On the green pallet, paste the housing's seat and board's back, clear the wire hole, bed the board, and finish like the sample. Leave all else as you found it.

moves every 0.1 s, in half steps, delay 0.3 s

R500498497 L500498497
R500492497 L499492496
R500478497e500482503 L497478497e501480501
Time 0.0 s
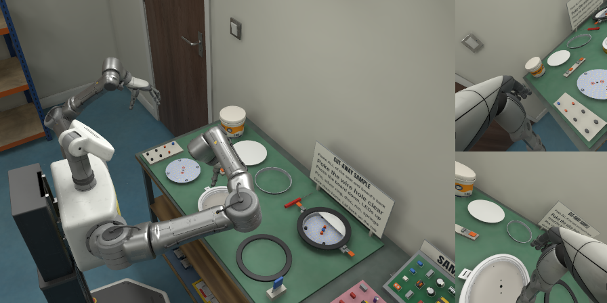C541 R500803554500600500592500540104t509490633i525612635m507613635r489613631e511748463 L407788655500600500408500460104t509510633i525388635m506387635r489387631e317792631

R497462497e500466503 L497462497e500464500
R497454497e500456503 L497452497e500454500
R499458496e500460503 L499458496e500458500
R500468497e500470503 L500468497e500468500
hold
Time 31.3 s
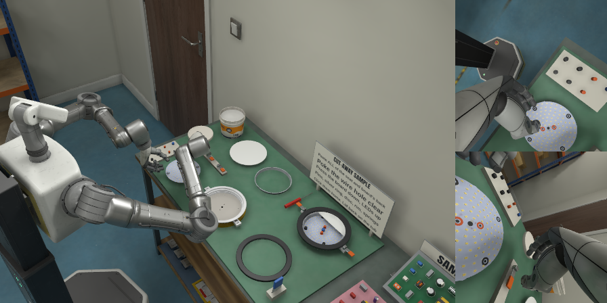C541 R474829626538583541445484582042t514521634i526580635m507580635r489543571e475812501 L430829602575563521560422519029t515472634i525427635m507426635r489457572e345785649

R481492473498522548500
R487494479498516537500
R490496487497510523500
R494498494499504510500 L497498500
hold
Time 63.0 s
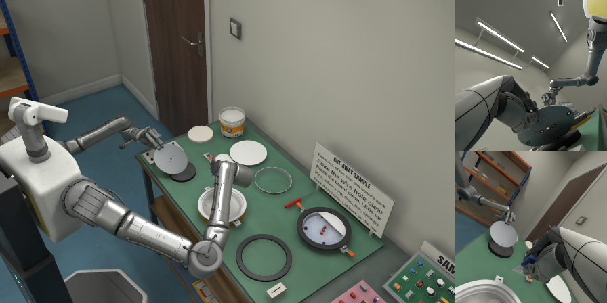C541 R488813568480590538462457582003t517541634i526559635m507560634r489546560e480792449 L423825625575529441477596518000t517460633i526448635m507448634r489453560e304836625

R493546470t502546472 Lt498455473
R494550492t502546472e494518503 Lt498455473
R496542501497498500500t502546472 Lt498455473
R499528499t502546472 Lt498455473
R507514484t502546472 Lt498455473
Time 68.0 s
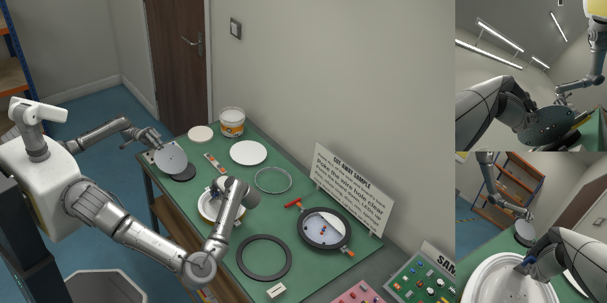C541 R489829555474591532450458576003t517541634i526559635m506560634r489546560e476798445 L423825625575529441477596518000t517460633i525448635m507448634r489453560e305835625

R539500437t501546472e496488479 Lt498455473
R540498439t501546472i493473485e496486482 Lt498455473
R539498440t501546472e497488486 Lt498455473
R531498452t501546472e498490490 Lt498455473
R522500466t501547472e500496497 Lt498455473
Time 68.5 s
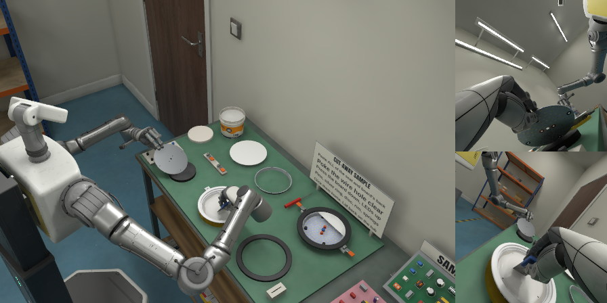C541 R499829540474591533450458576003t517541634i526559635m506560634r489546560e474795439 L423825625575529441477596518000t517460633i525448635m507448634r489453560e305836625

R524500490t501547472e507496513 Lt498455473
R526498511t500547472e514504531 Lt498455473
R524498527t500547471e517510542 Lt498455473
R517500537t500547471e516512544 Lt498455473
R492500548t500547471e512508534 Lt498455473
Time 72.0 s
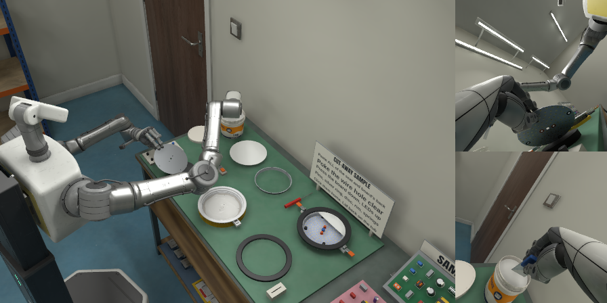C541 R504794662501589545512455588003t517541634i526559635m507560635r489546560e475782532 L423825626575529441477596518000t517460633i525448635m507448634r489453560e304836625

Rt500546472 Lt498455473
Rt500546472 Lt498455473
Rt500546472 Lt498455473
R497500497t500546472 Lt498455473
Rt500546472 Lt498455473
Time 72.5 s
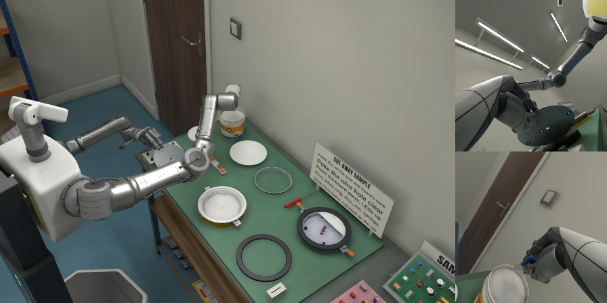C541 R505794671506589546518454587003t517541634i526559635m507560635r489546560e467777545 L423825626575529441477596518000t517460633i525448635m507448634r489453560e304836625

Rt500546472 Lt498455473
R499500496t500546472 Lt498455473
Rt500546472 Lt498455473
Rt500546472 Lt498455473
Rt500546472 Lt498455473
Rt500546472 Lt498455473
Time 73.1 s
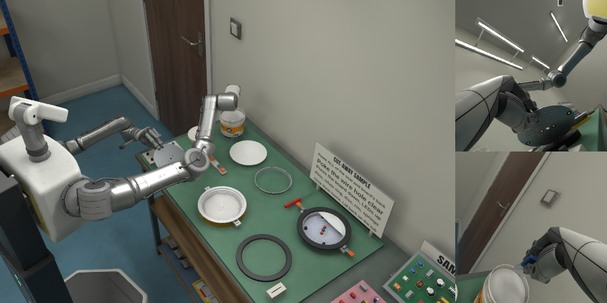C541 R504794671506588546518454587003t517541634i526559635m507560635r489546560e467778545 L423825626575529441477596518000t517460633i525448635m507448634r489453560e304836625

R499504499500502500500t500546472 Lt498455473
R499518504499502499500t500546472 Lt498455473
R500534511499504496500t500546472 Lt498455473
R500542514499504493500t500546472 Lt498455473
R497542511500504494500t500546472 Lt498455473
R499530501t501546472 Lt498455473
R497518492t501546472 Lt498455473
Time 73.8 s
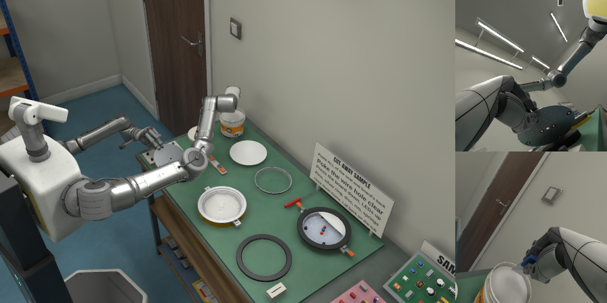C541 R505798673508589545519454587003t517541634i526559635m507560635r489546560e465779547 L423825626575529441477596518000t517460633i525448635m507448634r489453560e304836625

R496506482t501546472 Lt498455473
R496504476t501546472 Lt498455473
R494502475t501546472 Lt498455473
R496500476t501546472 Lt498455473
R495502473t501546472 Lt498455473
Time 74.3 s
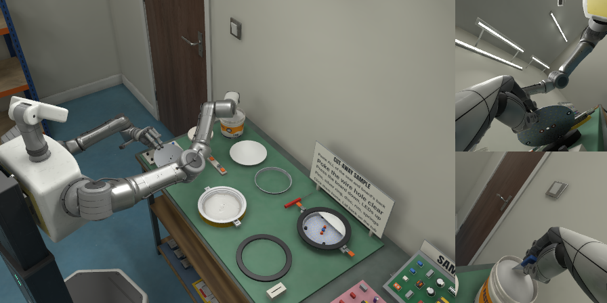C541 R505806674511588545519453586003t517541634i526559635m507560635r489546560e463783547 L423825626575529441477596518000t517460633i525448635m507448634r489453560e304836625

R494492477t501546472 Lt498455473
R496478484t501546472 Lt498455473
R496456484497498500500t501546472e515472493 Lt498455473
R488438477497494500500t501546472 Lt498455473
R478444456497484500500t501546472 Lt498455473
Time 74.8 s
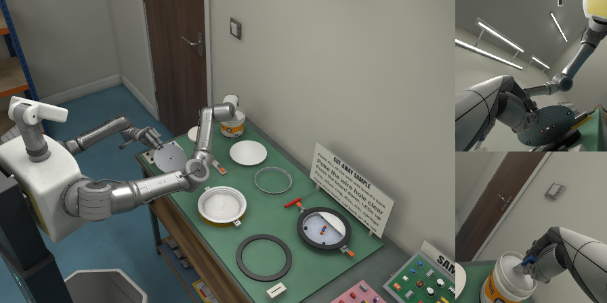C541 R503806668511588546519453586003t517541634i526559635m507560635r489546560e467788541 L423825626575529441477596518000t517460633i525448635m507448634r489453560e304836625

R461472428496472499500t501546472 Lt498455473
R451494407494466500500t501546472 Lt498455473
R450502400494462500500t501546472 Lt498455473
R447504400493460501500t501546472 Lt498455473
R444506400492460500500t501546472 Lt498455473
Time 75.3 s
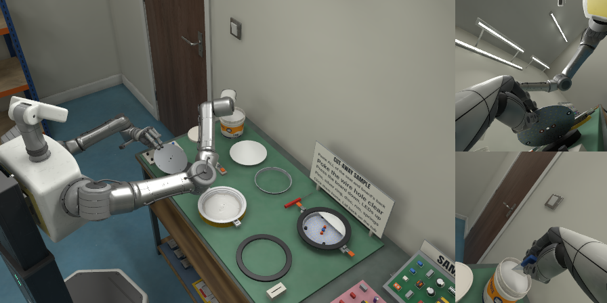C541 R499795659507589544509455589003t517541634i526559635m507560635r489546560e475784531 L423825626575529441477596518000t517460633i525448635m507448634r489453560e304836625

R445504402492460500500t501546472 Lt498455473
R447504400493460501500t501546472 Lt498455473
R445504402493460501500t501546472 Lt498455473
R445506402493460501500t501546472 Lt498455473
R442508404494460503500t501546472m498480488e508502443 Lt498455473
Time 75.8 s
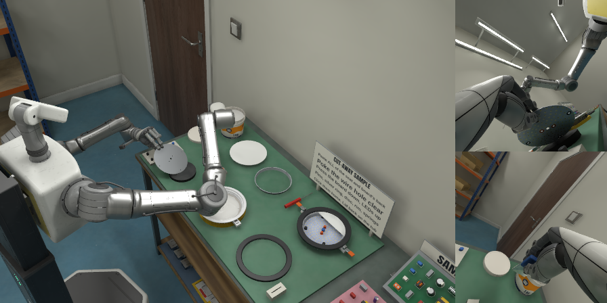C541 R484796634495592539478460589003t517541634i526559635m507560635r489546560e484786508 L423825626575529441477596518000t517460633i525448635m507448634r489453560e304836625

R438514412501460507500t501546472e502514446 Lt498455473
R436522426510462515500t501546472 Lt498455473i492523487
R433534446519466524500t501546472 Lt498455473m497519487
R432542467526470531500t501546472 Lt498455473i492523487
R435546481530474535500t501546472 Lt498455473i492522487
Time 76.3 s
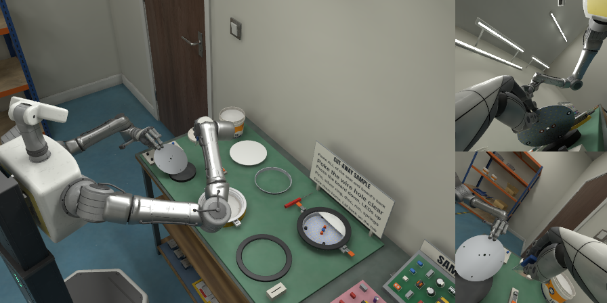C541 R469799609481593533449462577003t517541634i526559635m506560635r489546560e487787491 L423825626575529441477596518000t517460633i525448635m507448634r489453560e304836625

R438546489530478535500t501546472 Lt498455473m497518488
R441546492530480535500t501546472 Lt498455473
R446544498523484528500t501546472 Lt498455473
R455542506516490518500t501546472 Lt498455473
R462540513507494510500t501546472 Lt498455473
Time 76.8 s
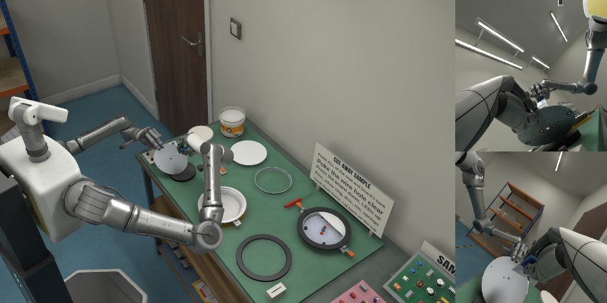C541 R451809600450575544446433551003t517541634i526559635m506560635r489546560e478810485 L423825626575529441477596518000t517460633i526448635m507448634r489453560e304835625

R469536514503498506500t501546472 Lt498455473
R473526516t501546472 Lt498455473
R473512516501500501500t500546472 Lt498455473
R475498517503500503500t500546472 Lt498455473
R472488517504500504500t500546472e495504520 Lt498455473m497519487
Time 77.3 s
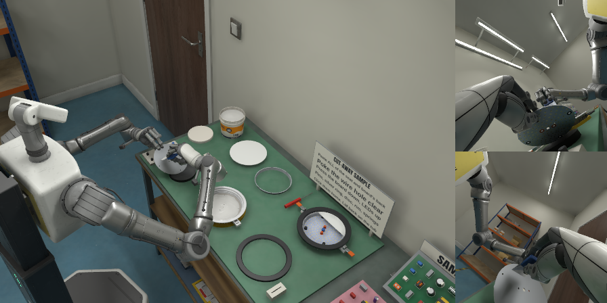C541 R439819603435559548454419537003t517541634i526559635m506560635r489546560e467825488 L423825626575529441477596518000t517460633i526448635m507448634r489453560e304835625

R483492509t500546472m499480489 Lt498455473
R504504493499500499500t500546472 Lt498455473
R531516477496500493500t500546472 Lt498455473
R548524463494500492500t500546472 Lt498455473
R556530457493500490500t500546472 Lt498455473
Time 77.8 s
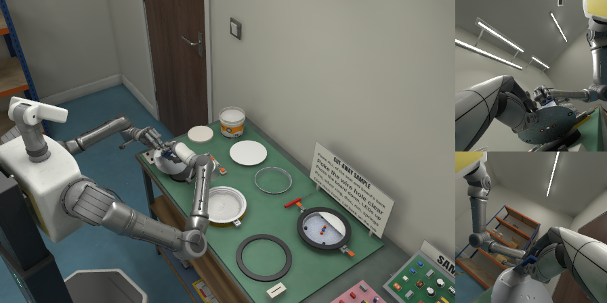C541 R433820607434556549456417535003t517540634i526559635m506560634r489546560e465827492 L423825626575529441477596518000t517460633i525448634m507448634r489453560e304836625

R558532456493500490500t500546472 Lt498455473
R552528461493500490500t500546472 Lt498455473i492522488
R538522470494500492500t500546472e515482484 Lt498455473
R518510484t500546472 Lt498455473
R497498500t500546472 Lt498455473
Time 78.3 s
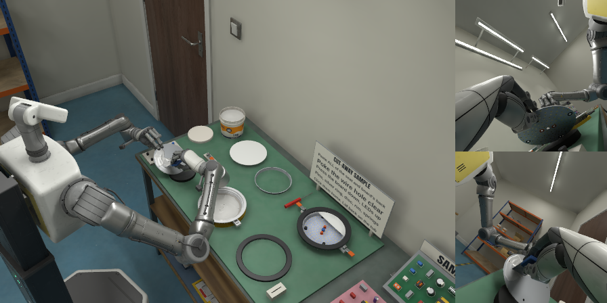C541 R445826598438563547450422539003t517540634i526559635m507560635r489546560e467825485 L423825625575529441477596518000t517460633i525448635m507448634r489453560e304836625

R476488516500500503500t500546472 Lt498455473
R461478526503500506500t500546472 Lt498455473i492521488
R459478527506500506500t500546472 Lt498455473
R466482523504500504500t501546472 Lt498455473
R479488513503500503500t501546472 Lt498455473
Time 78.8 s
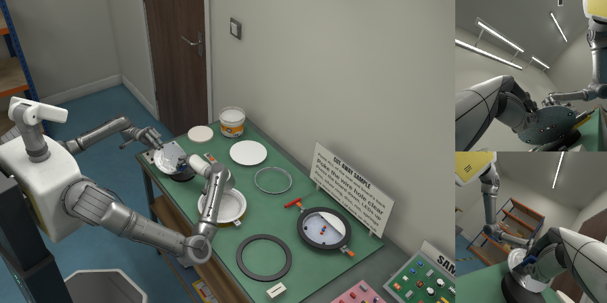C541 R449828595440566546448425541003t517540634i526559635m507560635r489546560e469823483 L423825626575529441477596518000t517460633i526448635m507448634r489453560e304835625

R490496504t501546472 Lt498455473
Rt501546472 Lt498455473
Rt501546472 Lt498455473
Rt501547472 Lt498455473
R501502496t501547472 Lt498455473
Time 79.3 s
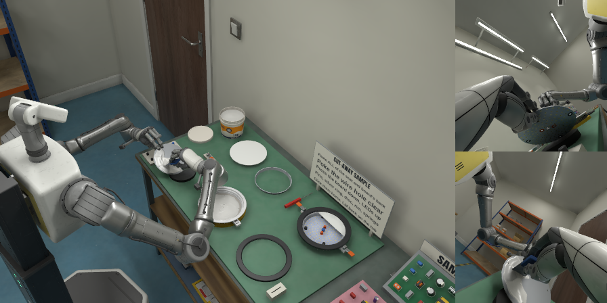C541 R442825600438562547451422538003t517540634i526559635m507560635r489546560e467825486 L423825626575529441477596518000t517460633i526449635m507448634r489453560e304835625

R510506490499500499500t501546472 Lt498455473
R522512480496500496500t501546472 Lt498455473
R535518473496500493500t501547472 Lt498455473
R536520471496500493500t501547472 Lt498455473
R528516477494500494500t501547472 Lt498455473
R510506490497498497500t501546472 Lt498455473
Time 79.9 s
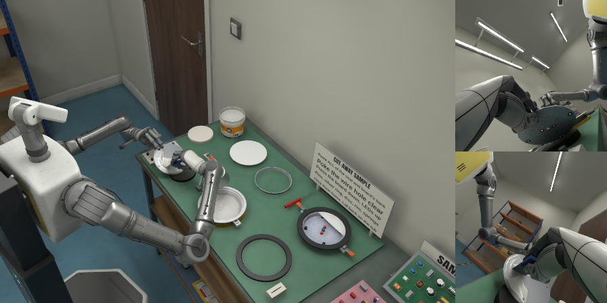C541 R445826598438563547450422539003t517540634i526559635m507560635r489546560e467825485 L423825626575529441477596518000t517460633i526448635m507448634r489453560e304836625

R489492509501498501500t501546472e503496511 Lt498455473
R466482523504500504500t501547472 Lt498455473
R449472534504500507500t501547472 Lt498455473
R440468539506500508500t501547472 Lt498455473
R437468542507500510500t501546472 Lt498455473
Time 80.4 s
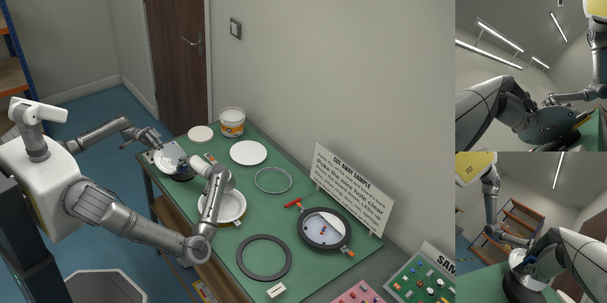C541 R450829595440566545448425540003t517540634i526559635m507560635r489546560e469823483 L423825626575529441477596518000t517460633i526448635m507448634r489453560e304835625

R444470537507500510500t501546472 Lt498455473m497520487
R456476530506500508500t501546472 Lt498455473
Rt501546472 Lt498455473
R504504493499500499500t501546472e506494497 Lt498455473
R529516476497500494500t501546472e513488481 Lt498455473
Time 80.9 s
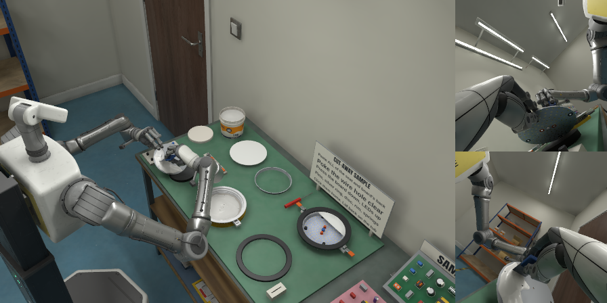C541 R436821605435559548454419536003t517541634i526559635m507560635r489546560e465827490 L423825626575529441477596518000t517460633i526449635m507448634r489453560e304836625

R548526463494500492500t501546472e515486473 Lt498455473m497520486
R555530458493500490500t501547472e514486472 Lt498455473
R556530457493500490500t501547472e515484473 Lt498455473
R552528461493500490500t501547472 Lt498455473
R541522470494500492500t501547472 Lt498455473
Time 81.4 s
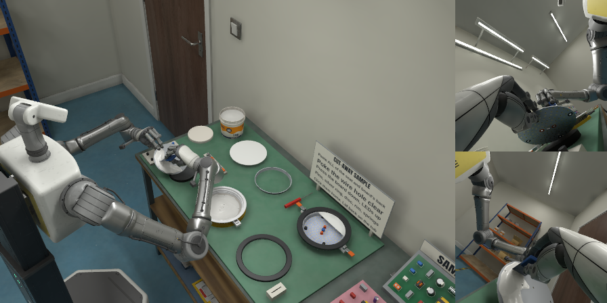C541 R439823603436560548453420537003t517541634i526559635m507560635r489546560e466826488 L423825626575529441477596518000t517460633i526449635m507448634r489453560e304835625

Rt501547472 Lt498455473
R492496503500500500500t501547472 Lt498455473
R473482516501500504500t501547472 Lt498455473
R469472520503500506500t501547472 Lt498455473
R482458513t501547472 Lt498455473
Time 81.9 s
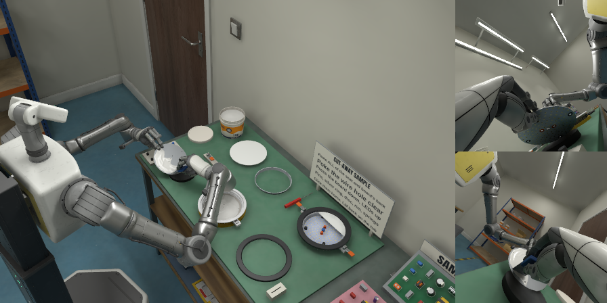C541 R451829594440566545448425540003t517541634i526559635m507560635r489546560e469823482 L423825625575529441477596518000t517460633i526449635m507448634r489453560e304835625

R506440500499502499500t501546472 Lt498455473
R527428495491508489500t501546472 Lt498455473
R544428504480516478500t501547472e558418495 Lt498455473
R548434514471520469500t501547472e564396501 Lt498455473
R548436519469522466500t501546471e560388511 Lt498455473
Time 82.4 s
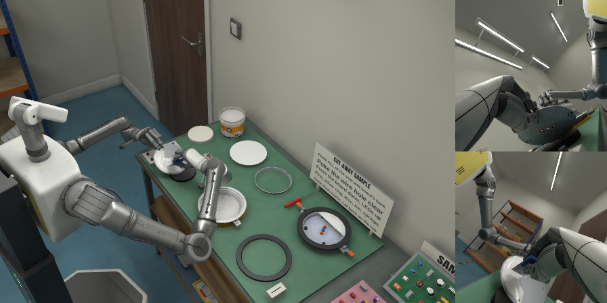C541 R447821597439565546449424540003t517541634i526559635m507560635r489546560e470822484 L423825626575529441477596518000t517460633i526448635m507448634r489453560e304835625

R550438526470524468500t501546471 Lt498455473
R557442539473530471500t501546472 Lt498455473
R561452563480536478500t501546472 Lt498455473
R565466591491540486500t501546472 Lt498455473
R566480610499544493500t501546472 Lt498455473
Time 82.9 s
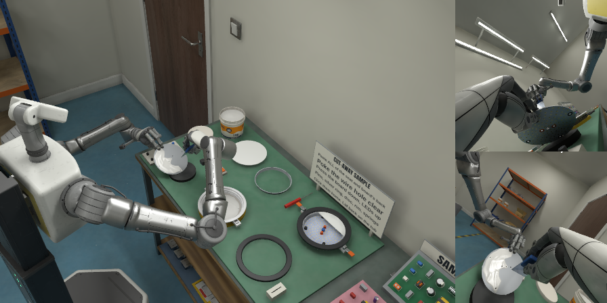C541 R461805601466587536442451565003t517541634i526559635m507560635r489546560e485796485 L423825625575529441477596518000t517460633i526448635m507448634r489453560e304836625

R565488620506546497500t501546472 Lt498455473
R563492621508548500500t501546472 Lt498455473
R562492620508548500500t501546472 Lt498455473
R561492621510546498500t501546472 Lt498455473
R559494622510546498500t501546472 Lt498455473
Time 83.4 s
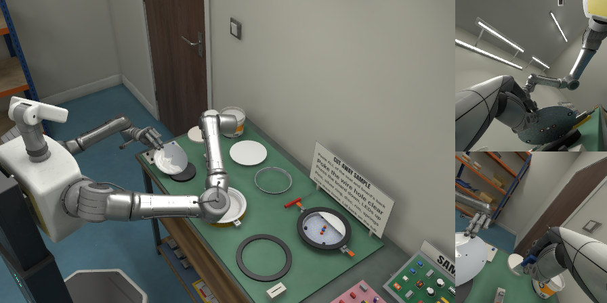C541 R480797625488593535466463586003t517541634i526559635m507560635r489546560e486784503 L424825626575529441477596518000t517460633i526448635m507448634r489453560e304835625

R556496617510544498500t501546472 Lt498455473
R552496604508540497500t501546472 Lt498455473
R540498582507534499500t501546472 Lt498455473
R526500556504524499500t501546472 Lt498455473
R513502530503514497500t501546472 Lt498455473
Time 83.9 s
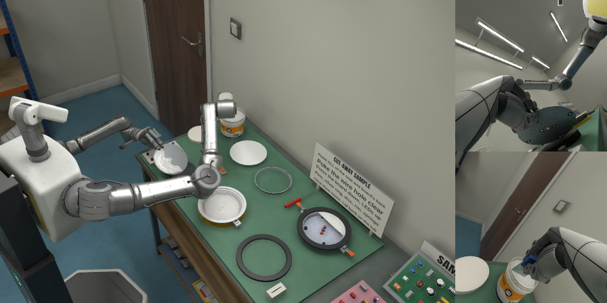C541 R497794658502590543503457590003t517541634i526559635m507560635r489546560e476782530 L423825626575529441477596518000t517460633i526448635m507448634r489453560e304836625

Rt502546472 Lt498455473
Rt502546472 Lt498455473
R499502496t502546472 Lt498455473
Rt502546472 Lt498455473
R500508500t502546472 Lt498455473
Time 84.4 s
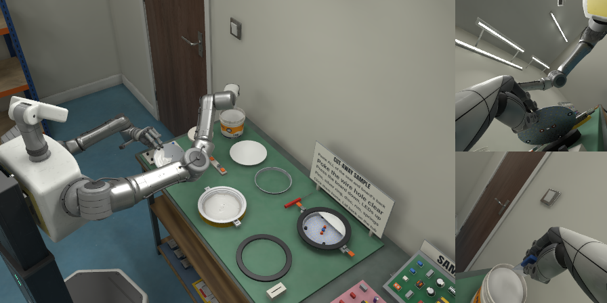C541 R504794671511589544519454587003t517541634i526559635m507560635r489546560e467778545 L423825626575529441477596518000t517460633i526448635m507448634r489453560e304836625

R500522506t502546472 Lt498455473
R500534511501502499500t502546472 Lt498455473
R500544514t502546472 Lt498455473
R500542511500502500500t502546472 Lt498455473
R500530503t502546472 Lt498455473
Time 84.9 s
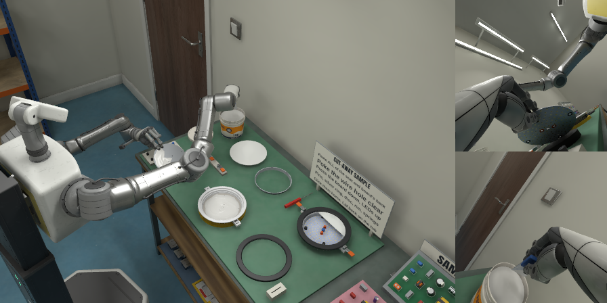C541 R504796672511589545519454587003t517541634i526559635m507560635r489546560e466779546 L423825626575529441477596518000t517460633i526448635m507448634r489453560e304836625

R497518492t502546472 Lt498455473
R496510482t502546472 Lt498455473
R496502476t502546472 Lt498455473
R494502475t502546472 Lt498455473
R494502475t502546472e517510477 Lt498455473
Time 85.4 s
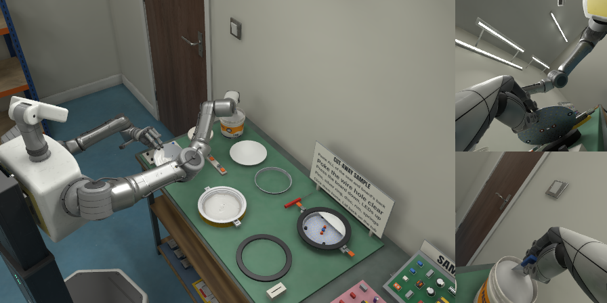C541 R505806675512589545520454586003t517541634i526559635m507560635r489546560e462782549 L423825626575529441477596518000t517460633i526448635m507448634r489453560e304836625

R495502473t502546472 Lt498455473
R497494477t502547472 Lt498455473
R497480483t502547471 Lt498455473
R493460485500498500500t502547472 Lt498455473
R490440479500494500500t502546472m498479488 Lt498455473
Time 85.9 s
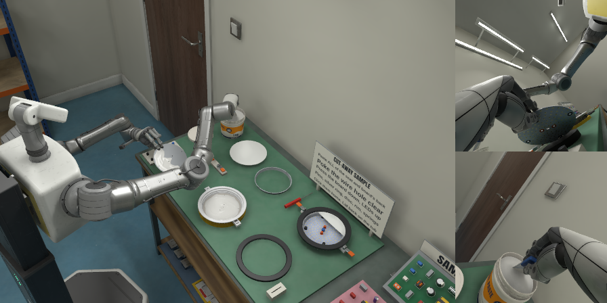C541 R504806670512588545520453586003t517540634i526559635m507560635r489546560e467786542 L423825626575529441477596518000t517460633i526448635m507448634r489453560e304836625

R480444461497486500500t502546472 Lt498455473
R465466432494476500500t502546472 Lt498455473
R454490410494468500500t502547472 Lt498455473
R450502400494462500500t502547472 Lt498455473
R447506400493460501500t502547472 Lt498455473
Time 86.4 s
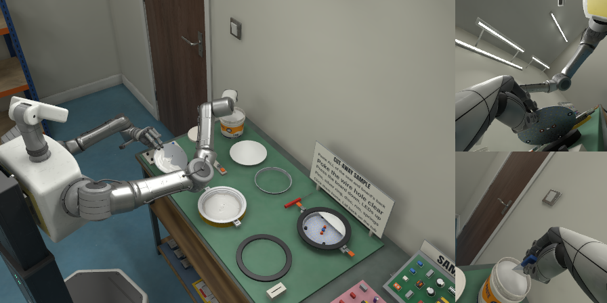C541 R501796664510589545516454587003t517540634i526559635m506560635r489546560e472784536 L423825626575529441477596518000t517460633i526448635m507448634r489453560e304836625

R445504402493460501500t502547472 Lt498455473
R445504402492460500500t502547472 Lt498455473
R447504403492462500500t502547472 Lt498455473
R445504402493462501500t502547472 Lt498455473
R445504402493460501500t502547472e514492438 Lt498455473
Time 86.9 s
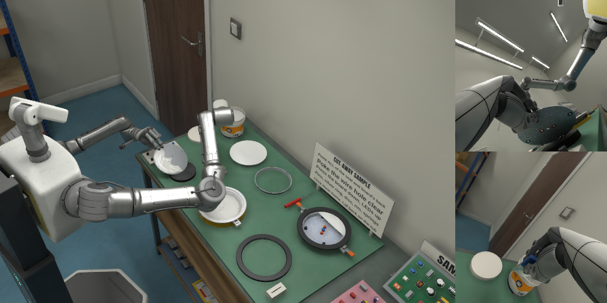C541 R488796640498591542487458590003t517541634i526559635m505560635r489546560e483785513 L423825626575529441477596518000t517460633i526448635m507448634r489453560e304836625

R444508406494460503500t501547472e509498445 Lt498455473
R443514413500458506500t501547472e502514452 Lt498455473
R444522434510460513500t501547472 Lt498455473
R447530465521466521500t501547472 Lt498455473
R453542493529470528500t501547472 Lt498455473
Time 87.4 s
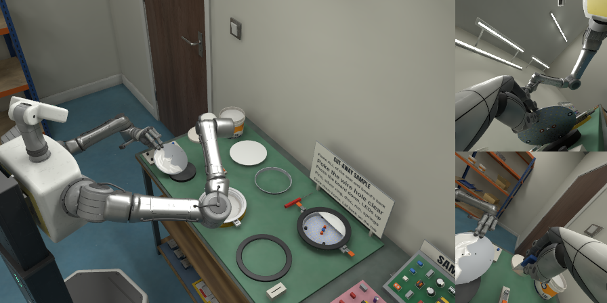C541 R473798615486593534457463582003t517540634i526559635m505560635r489546560e488784494 L423825625575529441477596518000t517460633i526448635m507448634r489453560e304836625

R459546513533476532500t501546472 Lt498455473
R463548523533480532500t501546472 Lt498455473
R463546526531482531500t501547472 Lt498455473
R463544526526484525500t501547472i493473485 Lt498455473
R466542523517490517500t501547472 Lt498455473
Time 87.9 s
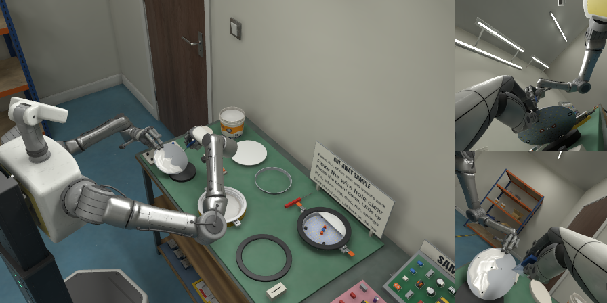C541 R459806608459580544445440557003t517540634i526559635m505560635r489546560e482802490 L423825626575529441477596518000t517460633i526448635m507448634r489453560e304836625

R471538522509496508500t501546472 Lt498455473
R473534519504498504500t501546472 Lt498455473
R475526517t501546472 Lt498455473
R475512517501500501500t501546472e489506517 Lt498455473
R475498517503500503500t501546472e493502516 Lt498455473
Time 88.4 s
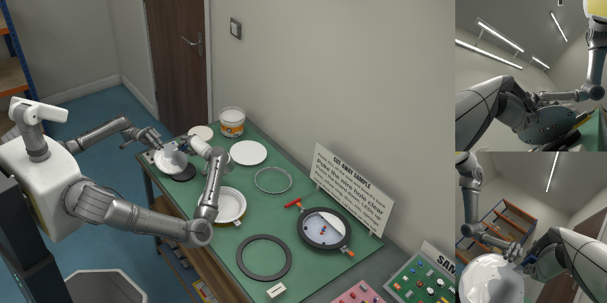C541 R450817615440560553453420537003t517540634i526559635m505560635r489546560e469820499 L423825626575529441477596518000t517460633i526448635m507448634r489453560e304836625

R472490517503500503500t501546472 Lt498455473
Rt500546472 Lt498455473
R504502493499500499500t500546472 Lt498455473
R529516476496502496500t500547472i493472484 Lt498455473
R548526463494502492500t500547471 Lt498455473
